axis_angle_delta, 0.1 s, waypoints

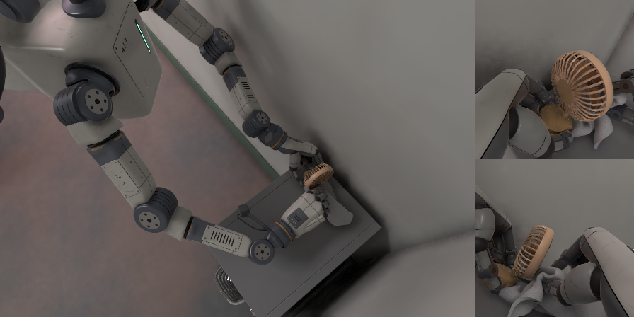R 566 -222 57, 52 57 -64, 46 45 76, 0, tips 16 37 125, 16 56 127, 6 45 63, -10 43 56, -22 42 51. L 548 -165 15, 34 -69 -63, -92 -39 -7, 21, tips 17 -22 124, 15 -72 125, 6 -45 63, -10 -43 56, -22 -41 51. Camera 440 -467 855, -12 38 -92, 99 13 -7

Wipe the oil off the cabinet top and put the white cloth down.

right position: 1.3 1.4 -0.1; rotation: -0.35 -0.05 -0.93 0.7; thumb: 0.4 4.2 -2.3; index: 0.9 -4.3 -2.6; middle: 0.0 0.0 0.1; ring: 0.0 0.0 0.0; little: 0.1 -0.1 0.1
left position: 0.0 0.0 -0.2; rotation: -0.62 0.65 0.44 0.7; gripper: 0.7; thumb: 0.2 -3.4 -1.2; index: 0.5 3.3 -1.2; middle: 0.0 0.0 0.0; ring: 0.0 0.0 0.0; little: 0.1 0.1 0.1
